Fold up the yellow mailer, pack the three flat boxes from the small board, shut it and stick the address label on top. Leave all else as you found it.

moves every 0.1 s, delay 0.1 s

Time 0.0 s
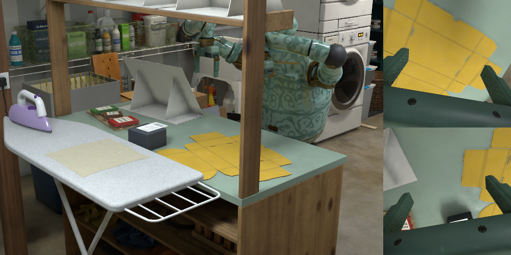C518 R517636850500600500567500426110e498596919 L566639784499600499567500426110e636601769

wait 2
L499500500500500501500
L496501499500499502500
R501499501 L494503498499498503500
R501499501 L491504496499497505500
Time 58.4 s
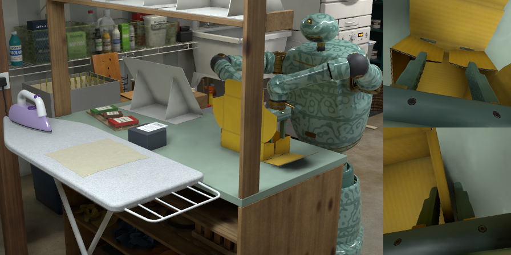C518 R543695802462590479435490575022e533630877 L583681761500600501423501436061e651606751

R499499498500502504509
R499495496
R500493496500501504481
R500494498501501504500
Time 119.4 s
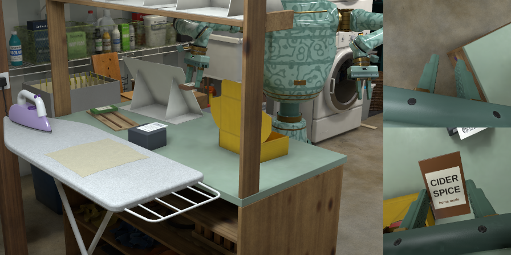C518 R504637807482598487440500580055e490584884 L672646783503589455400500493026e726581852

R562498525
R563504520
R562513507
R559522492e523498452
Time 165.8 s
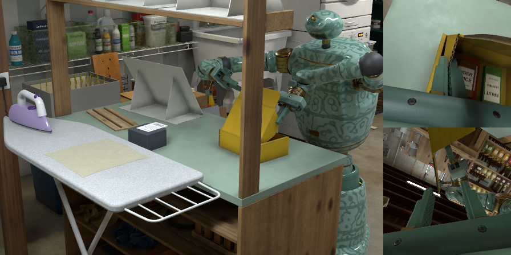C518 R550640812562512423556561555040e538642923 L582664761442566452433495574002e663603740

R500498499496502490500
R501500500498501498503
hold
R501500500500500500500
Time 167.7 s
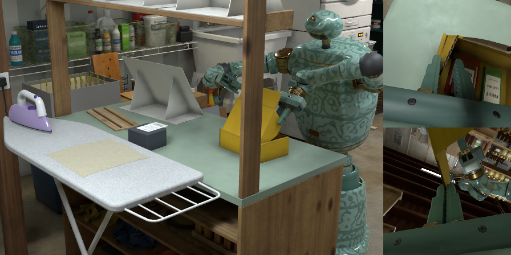C518 R556639803560499420566556550002e538648918 L582664761442566452433495574020e663603740

L514487508498504497500
R501501500 L520487504496504490500
R502502501 L523489497495503483500
R505504503498500504500 L523491486502500477500
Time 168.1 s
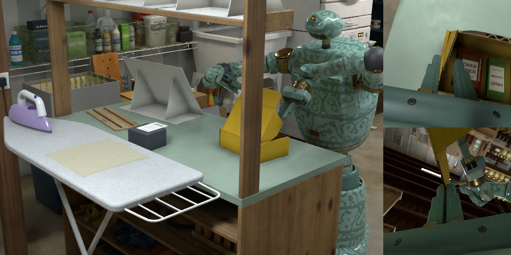C518 R556639803561499420566556550002e538648918 L589659763446569452438506578020e666599740

R509508506495500509500 L521489480509501475528
R514514510491499514500 L510473495508519476500
R517519513487499518500 L497459517505540478540
R518523514486499520500 L483466537504549479527
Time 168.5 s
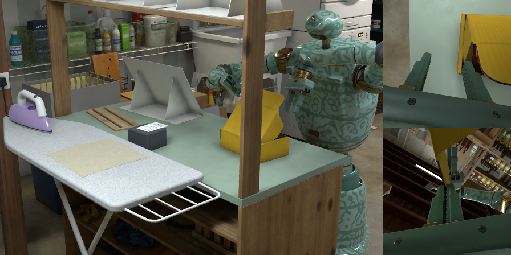C518 R561643806560500420556571542002e539651921 L595650759467588466460519590062e674593741

R518525513486499520500 L472480549503551479535
R516525510487498519500 L466491555504551480500
R511520508488498517500 L468500554504550480507
R506511505493499510500 L474517546504547482500
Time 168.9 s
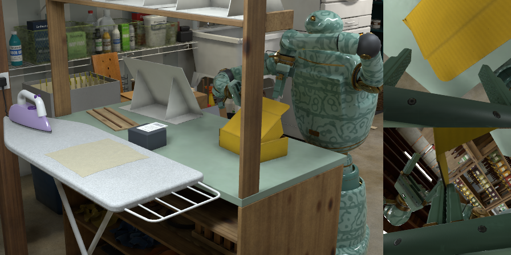C518 R567653811560499420533591524002e543658927 L583642781483598492540514591110e660588750

L479533537503540485500
L489540521502524491500
R501500501500500501500 L497540507
L501532500
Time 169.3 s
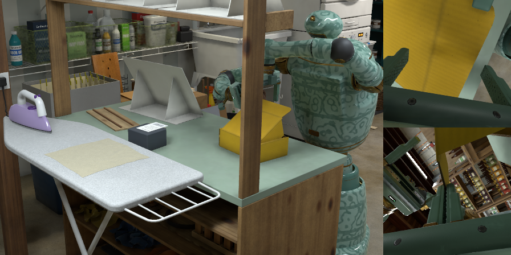C518 R568655812561499421528594521002e544660928 L575656794501600500579499561110e640593760

R501499500 L501521499
L501511500
hold
hold
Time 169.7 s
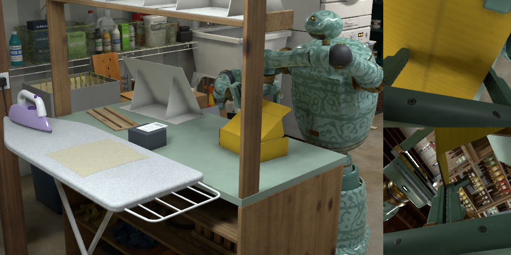C518 R568655812561499421528594521002e544660928 L576664794500600500579499562110e638598758

hold
R501505501492500512500
R502511502483500523500
R502515501479500529500
R501516500477500532500
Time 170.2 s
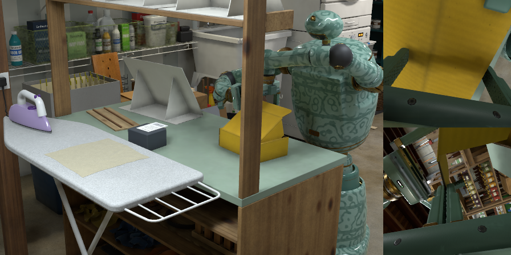C518 R568658813561499421512599508002e545662928 L576664794500600500579500562110e638599758

R498516498475500533500
R496515496475500533500 L500500500499500501496
R495513495477500531500 L497505498495500507500
R494510495479500528500 L494510495491500512494
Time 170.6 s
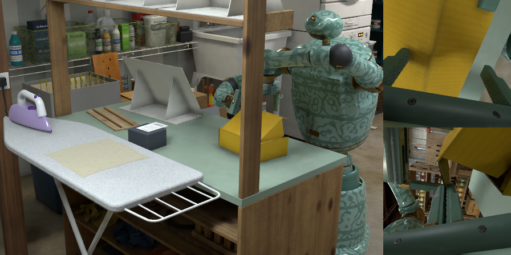C518 R568665812561500421465590473002e549670927 L575664794499600500579501562106e638598758

R493506494482500524500 L492510493488500515500
R493502494485501520500 L491510493488500515496
R494498495489500515500 L491507493491500512500
R495497496492500510500 L492506493494500508495e499497503
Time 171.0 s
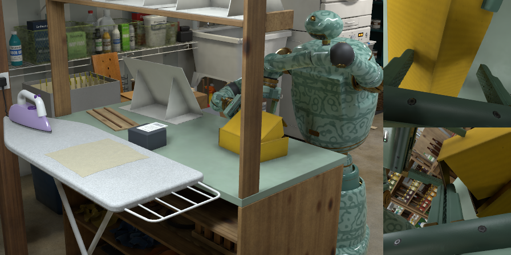C518 R564668809561500421437561452002e550674923 L572668791479596483576527559096e639597757

R498497497 L493503494498500503500
R500497499498500502513 L495503496501500499500
R502497501
R501498504499500501500
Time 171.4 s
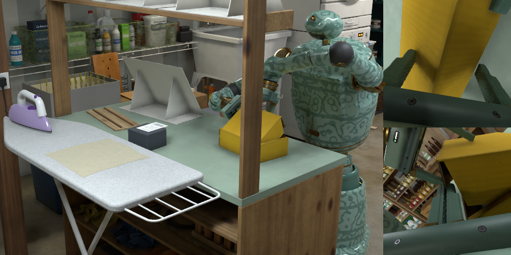C518 R563667808561500421432552448007e550675921 L568670788473594479574535558091e639597758

R495499511 L500500500500500499497
R488499518
R484499523
R483497524501500503504 L501500500501500500495
